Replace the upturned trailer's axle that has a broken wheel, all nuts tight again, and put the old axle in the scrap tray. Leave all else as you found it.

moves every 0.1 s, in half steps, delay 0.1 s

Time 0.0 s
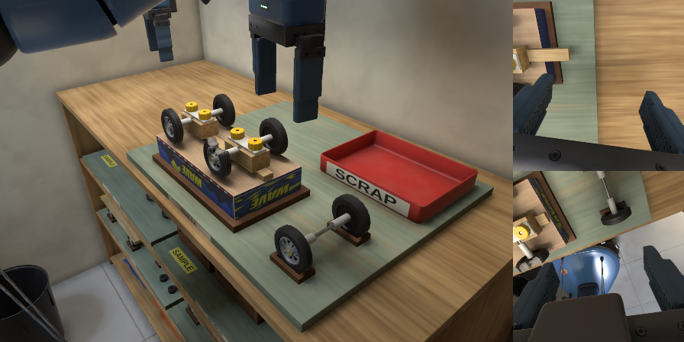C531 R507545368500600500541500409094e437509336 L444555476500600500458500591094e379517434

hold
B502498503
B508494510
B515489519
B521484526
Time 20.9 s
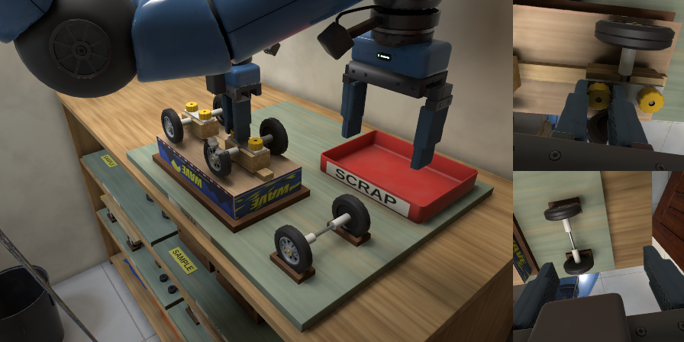C531 R537556359500600500560500420094e464514333 L489576412500600500569500427025e409512408

L500498500500392500500
L500498500500392500500
L500498500500392500500
L500498500500392500500
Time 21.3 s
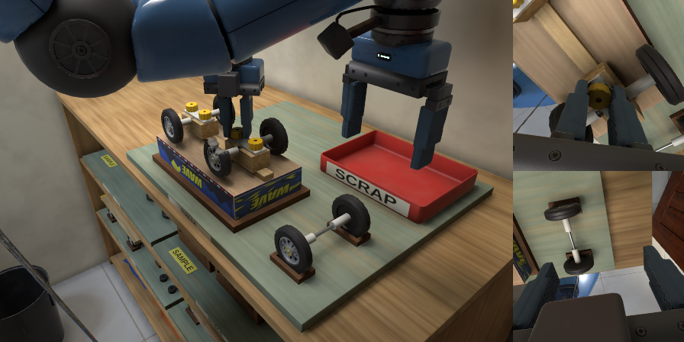C531 R537556359500600500560500420094e464514333 L489576412500600500600500500025e409512408

L500498500500392500500
L500498500500392500500
L500498500500392500500
L500498500500392500500
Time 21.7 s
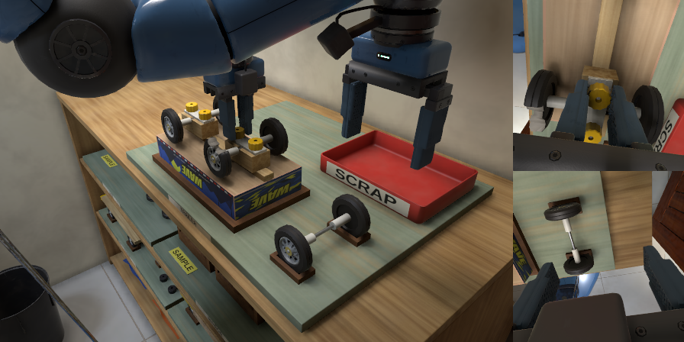C531 R537556359500600500560500420094e464514333 L489576412500600500568500574025e409511408

L500498500500392500500
L500498500500392500500
L500498500500392500500
L500498500500392500500
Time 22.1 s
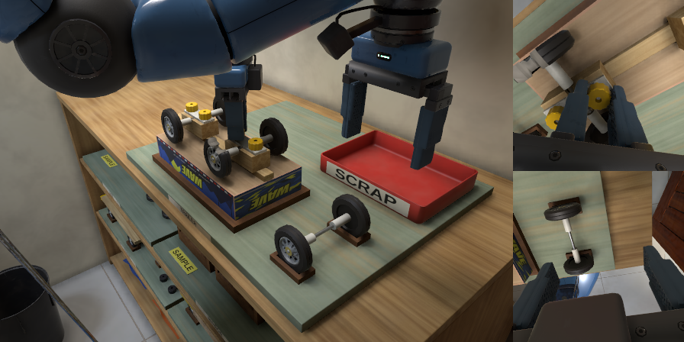C531 R537556359500600500560500420094e464514333 L489576412500600500492500600025e409511408

L500498500501392498500
L500498500501392498500
L500498500500392500500
L500498500500394500500
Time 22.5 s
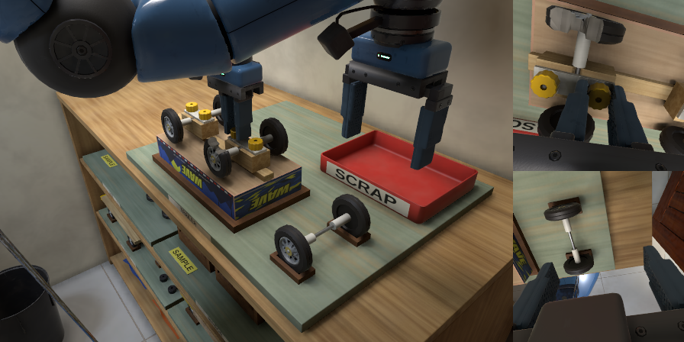C531 R537556359500600500560500420094e464514333 L489576412500600500422500562025e409511408

L500498500500394500500
L500498500500392500500
L500498500500392500500
L500498500500392500500
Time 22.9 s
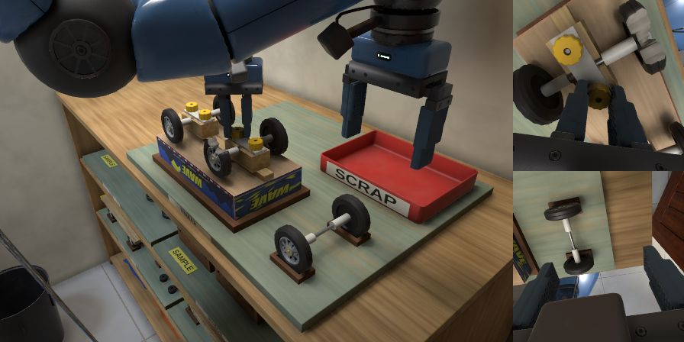C531 R537556359500600500560500420094e464514333 L489576412500600500401500485025e409511408

L500498500500392500500
L500498500500392500500
L500498500500392500500
L500498500500400500510
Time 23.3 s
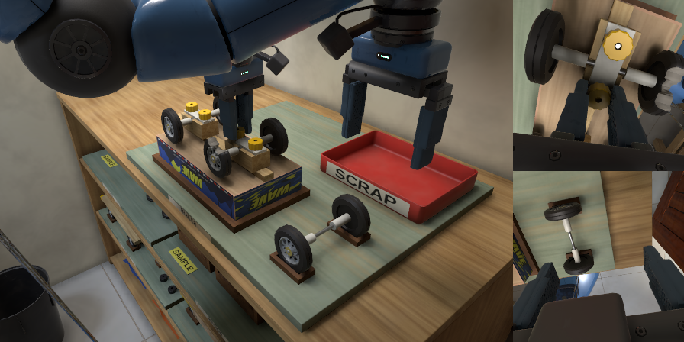C531 R537556359500600500560500420094e464514333 L489576412500600500444500417025e409511409

L500498500500438500500
L500500500500478500500
hold
hold
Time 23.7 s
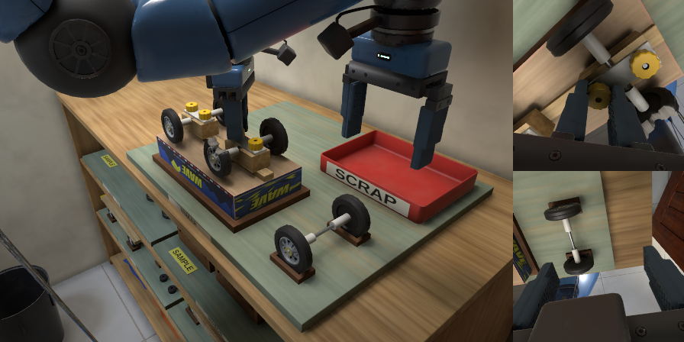C531 R537556359500600500560500420094e464514333 L489576412500600500479500402030e409511409

hold
L498500499500508500500
L498498499500546500500
L498498499500586500500
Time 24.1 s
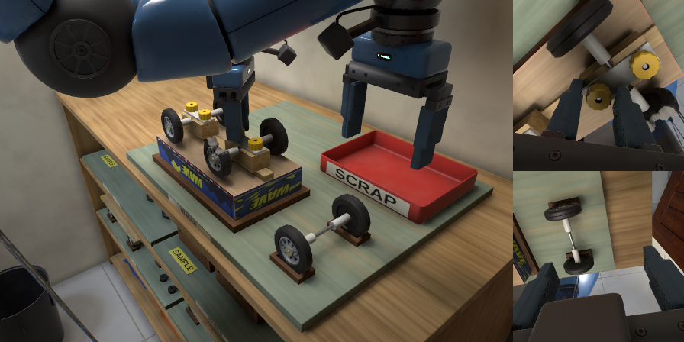C531 R537556359500600500560500420094e464514333 L489576412500600500472500404035e409511408

L500500500500604500500
L500500500500608500500
L500498500500608500500
L499500502500608500500
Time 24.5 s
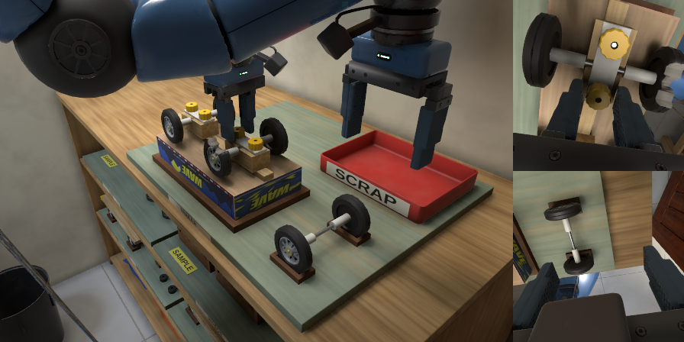C531 R537556359500600500560500420094e464514333 L489575412500600500412500452035e409511408

L499500502500608500500
L500500500500606500500
L498498499500608500500
L498498499500608500500
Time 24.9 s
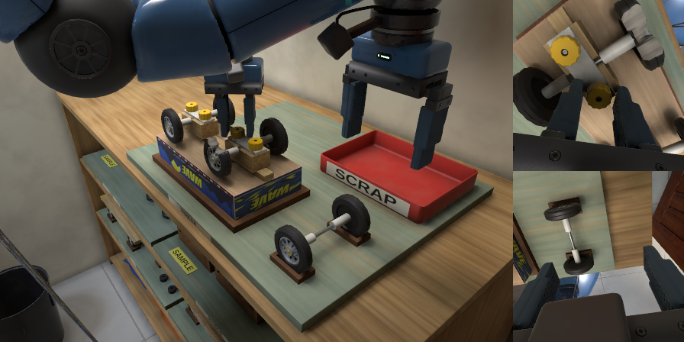C531 R537556359500600500560500420094e464514333 L489576412500600500405500532035e409512408

L500500500500608500500
L500500500500608500500
L500500500500608500500
L500500500500608500500
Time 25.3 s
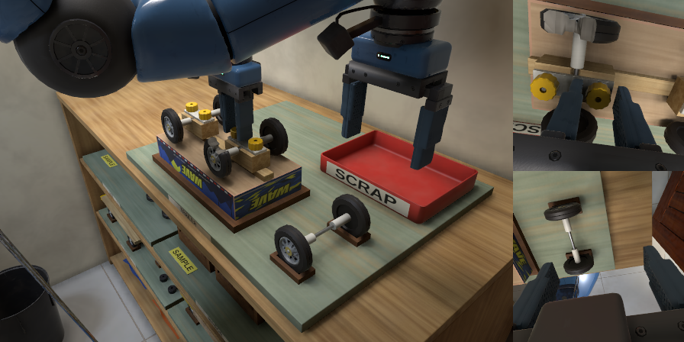C531 R537556359500600500560500420094e464514333 L489576412500600500459500591035e409512409

L500498500500608500500
L500498500500606500500
L500498500500608500500
L498500499500608500500
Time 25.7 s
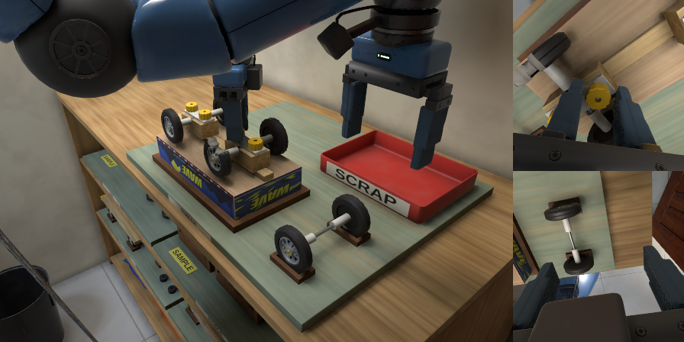C531 R537556359500600500560500420094e464514333 L489575412500600500539500592035e409511409

L498500499500608500500
L500500500500608500500
L500498500500606500500
L500500500500608500500
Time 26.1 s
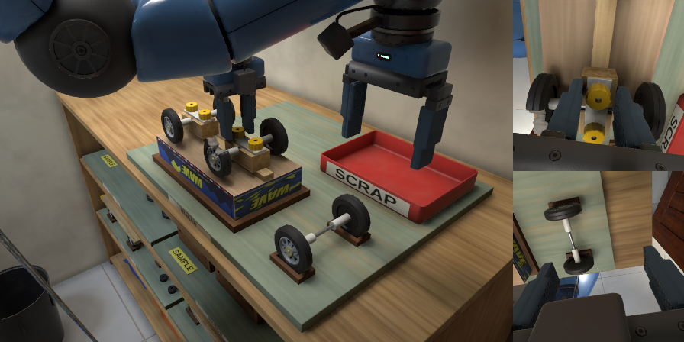C531 R537556359500600500560500420094e464514333 L489576412500600500594500534035e409511409

L500500500501608498500
L500498500501608498500
L498500499500608500500
L498500499500606500500
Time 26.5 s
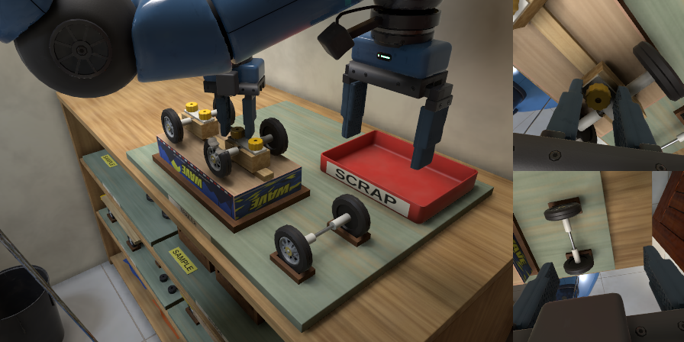C531 R537556359500600500560500420094e464514333 L489575412500600500589500454035e409512409

L500498500500606500500
L500498500500600500500
L500500500500562500500
L500500500500522500500
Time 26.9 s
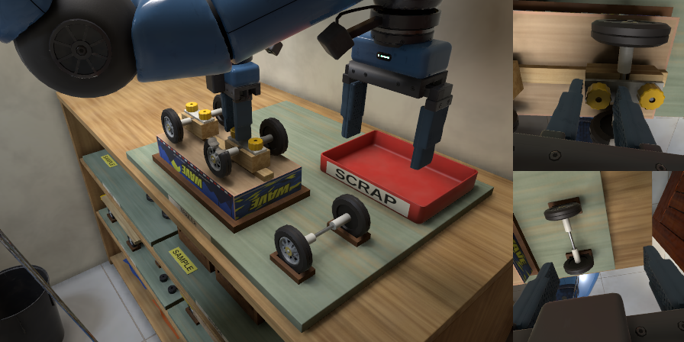C531 R537556359500600500560500420094e464514333 L489575412500600500534500406035e409511409

hold
L500500500500500500486
hold
hold
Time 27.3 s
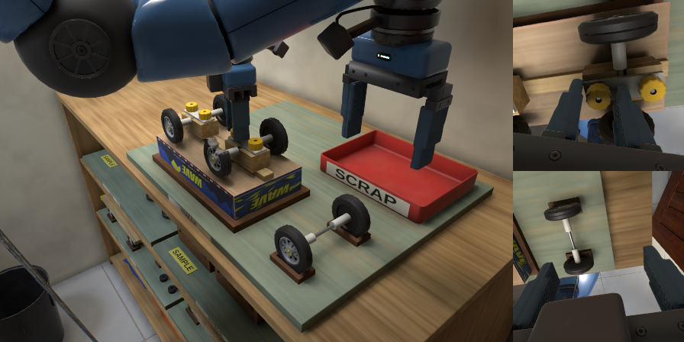C531 R537556359500600500560500420094e464514333 L489576412500600500530500405034e409511409

hold
hold
hold
L498498499500454500494
L498498499500408500500
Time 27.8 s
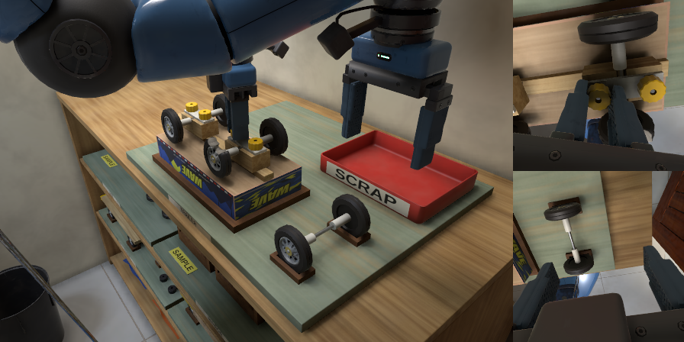C531 R537556359500600500560500420094e464514333 L489576412500600500535500406025e409511409

L498498499500394500500
L498498499500392500500
L498498499500392500500
L500498500500392500500
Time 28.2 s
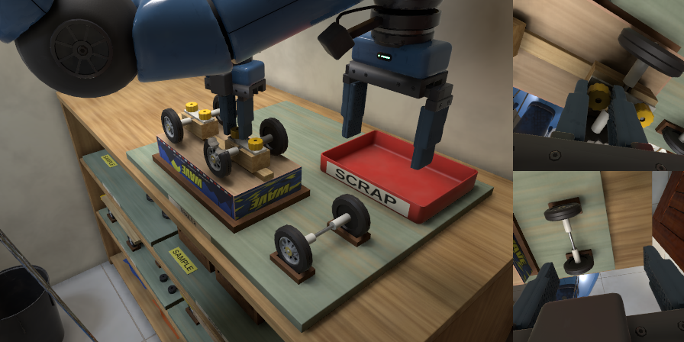C531 R537556359500600500560500420094e464514333 L489576412500600500592500460025e409512409

L500498500500392500500
L500498500500392500500
L500498500500392500500
L500498500500392500500
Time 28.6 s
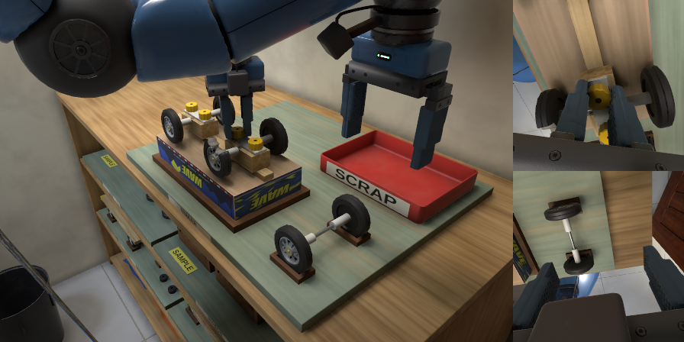C531 R537556359500600500560500420094e464514333 L489576412500600500592500540025e409512409

L500498500500392500500
L500498500500392500500
L500498500500392500500
L500498500500392500500
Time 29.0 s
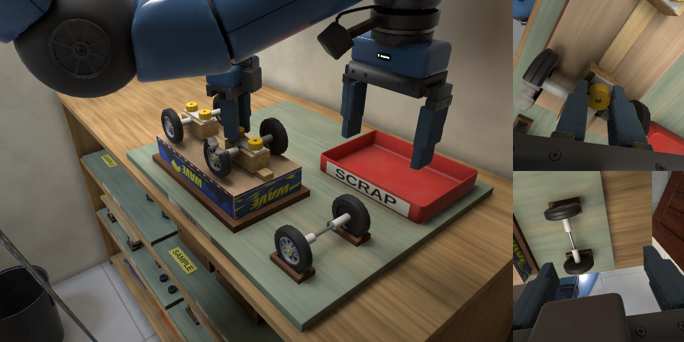C531 R537556359500600500560500420094e464514333 L489576412500600500533500594025e409512409

L500498500500392500500
L500498500500392500500
L502498501500392500500
L502498501500392500500
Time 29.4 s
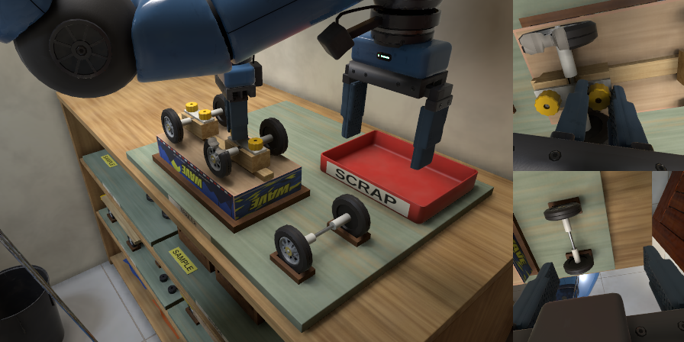C531 R537556359500600500560500420094e464514333 L489575412500600500453500588025e409512408

L500498500500392500500
L500498500500392500500
L500498500500392500500
L499498502500392500500
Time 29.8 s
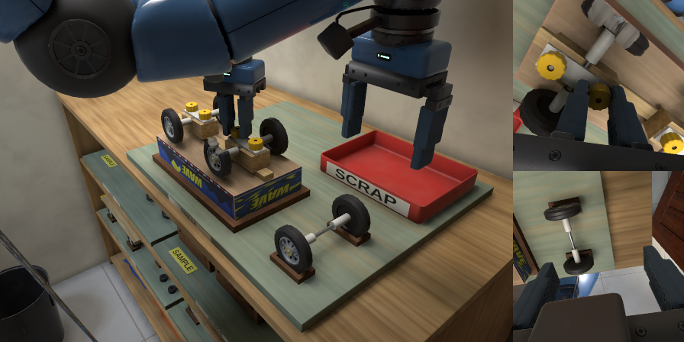C531 R537556359500600500560500420094e464514333 L489575412500600500403500526025e409512408

L499498502500392500500
L499498502500392500500
L499498502500392500500
L499498502500392500500
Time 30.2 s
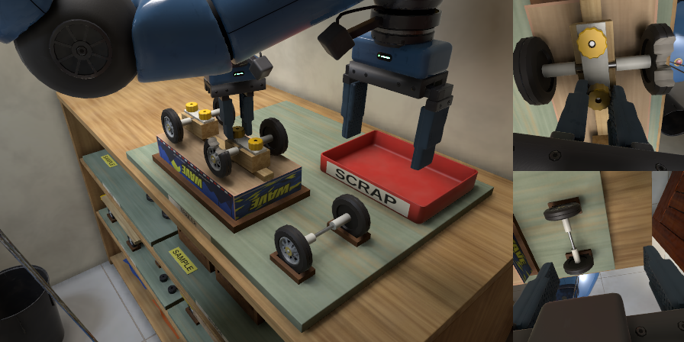C531 R537556358500600500560500420094e464514333 L489575412500600500415500447025e409512408

L499498502500392500500
L499498502500400500510
L499498502500438500500
L498498499500478500500
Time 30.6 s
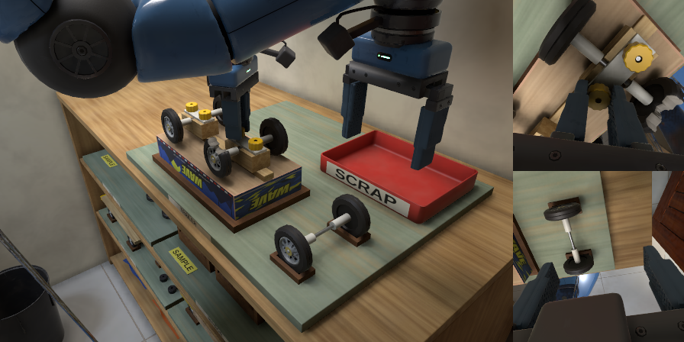C531 R537556359500600500560500420094e464514333 L489575412500600500475500403025e409511409

hold
hold
L500500500
L500500500500508500500
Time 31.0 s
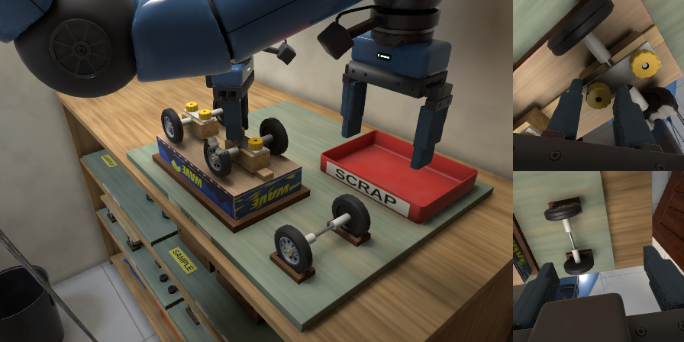C531 R537556359500600500560500420094e464514333 L489575412500600500479500402035e409511408

L500500500500546500500
L500500500500586500500
L500500500500604500500
L498498499500608500500
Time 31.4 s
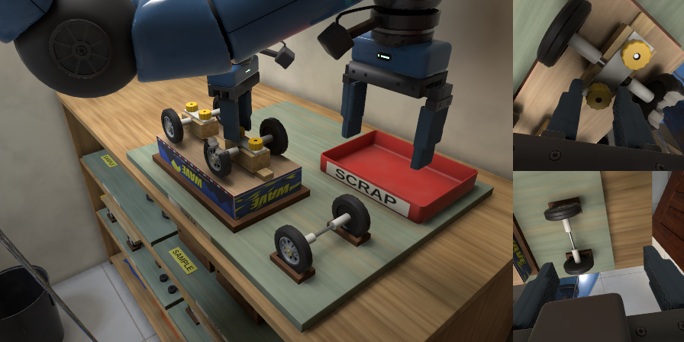C531 R537556359500600500560500420094e464514333 L489575412500600500439500421035e409511409

L498498499500608500500
L500500500500608500500
L500500500500608500500
L500500500500608500500
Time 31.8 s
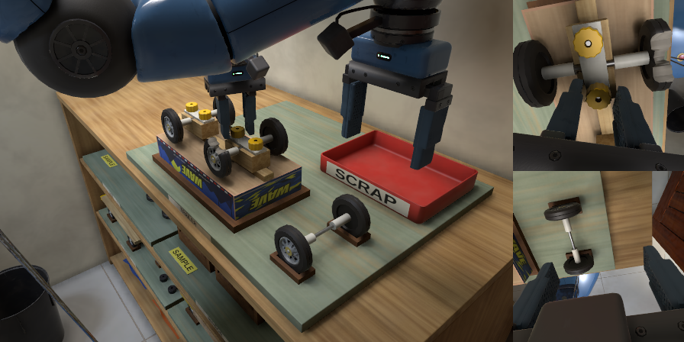C531 R537556359500600500560500420094e464514333 L489575412500600500400500491035e409512408

L500500500500608500500
L500498500500608500500
L498498499500608500500
L498500499500608500500
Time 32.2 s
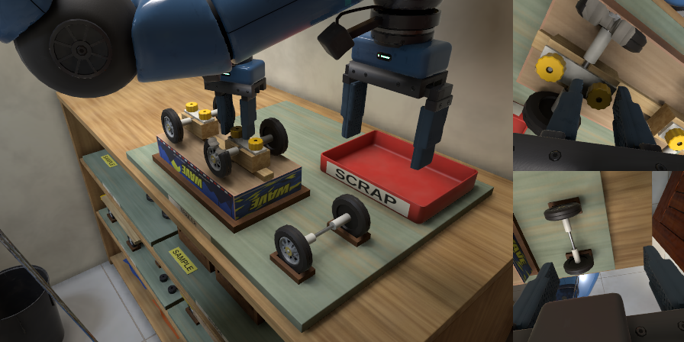C531 R537556359500600500560500420094e464514333 L489575412500600500426500567035e409512409

L500500500500606500500
L500500500500606500500
L500498500500608500500
L500500500500608500500
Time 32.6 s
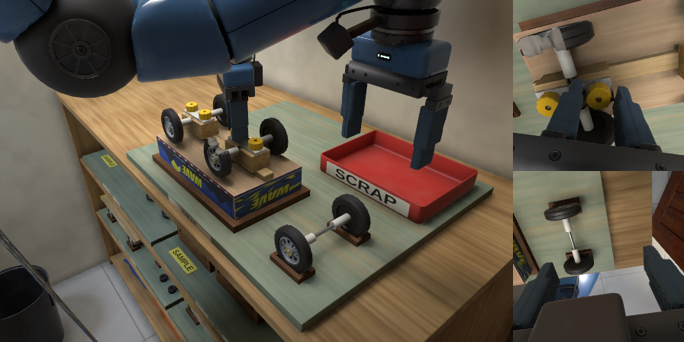C531 R537556359500600500560500420094e464514333 L489575412500600500498500600035e409512409

L500500500500608500500
L497498501500608500500
L498498499500608500500
L500500500501608498500
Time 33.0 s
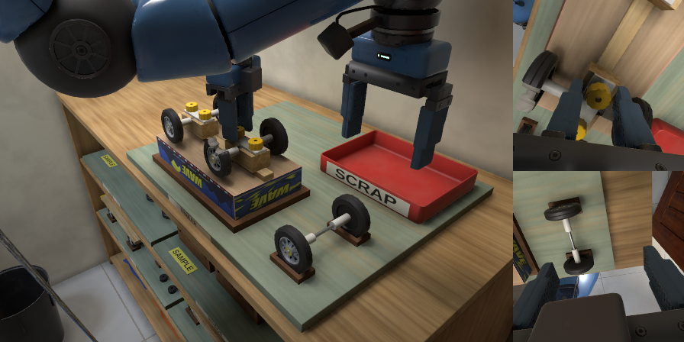C531 R537556359500600500560500420094e464514333 L489575412500600500572500569035e409512409

L500500500501608498500
L500500500502608501500
L500498500502608501500
L500498500500608500500
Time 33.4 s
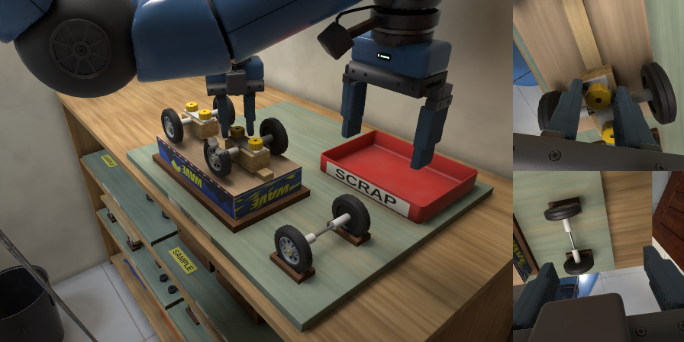C531 R537556359500600500560500420094e464514333 L489575412500600500600500494035e409511408

L498500499500608500500
L500500500500608500500
L500500500500606500500
L500498500500600500500
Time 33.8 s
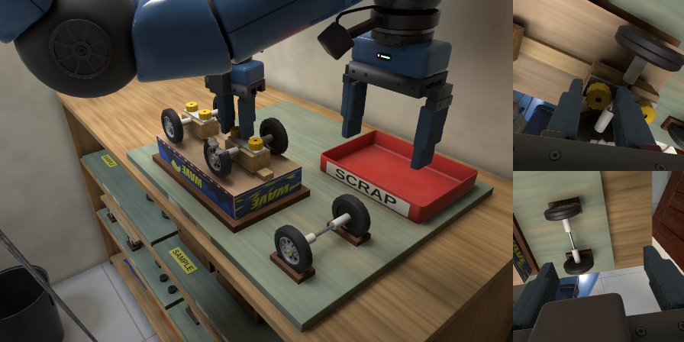C531 R537556359500600500560500420094e464514333 L489575412500600500564500423035e409511408

L498500499500562500500
L500500500500522500500
hold
L500498500500500500486
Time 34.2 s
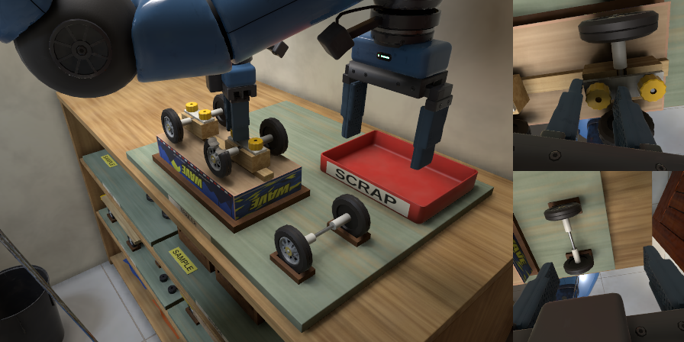C531 R537556359500600500560500420094e464514333 L489575412500600500530500405035e409511408

hold
hold
hold
hold
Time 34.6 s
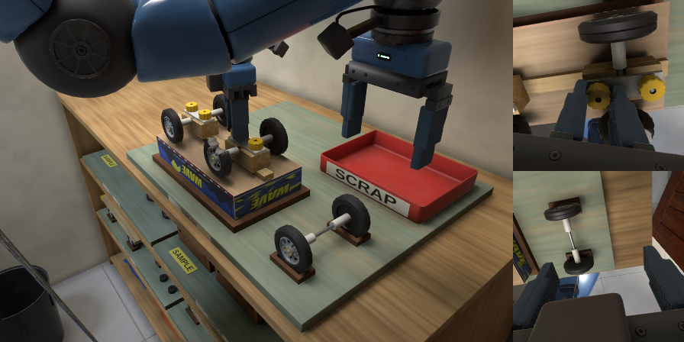C531 R537556359500600500560500420094e464514333 L489575412500600500530500405025e409511408

hold
hold
L500500500500500500494
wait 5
L500502500
hold
hold
L500502500500454500500
L500502500500408500500
L500502500500392500500
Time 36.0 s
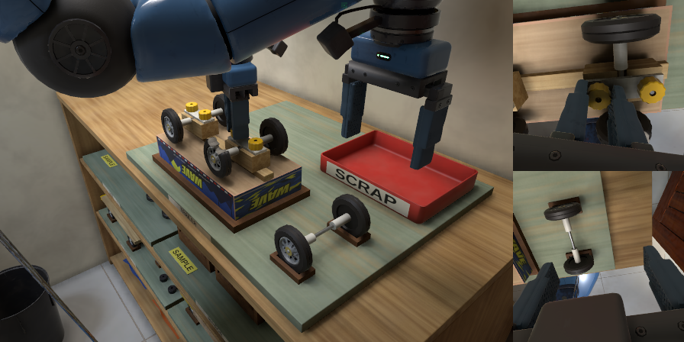C531 R537556359500600500560500420094e464514333 L489575412500600500552500414025e409511408

L500502500500390500500
L500502500500392500500
L500502500500392500500
L500502500500390500500
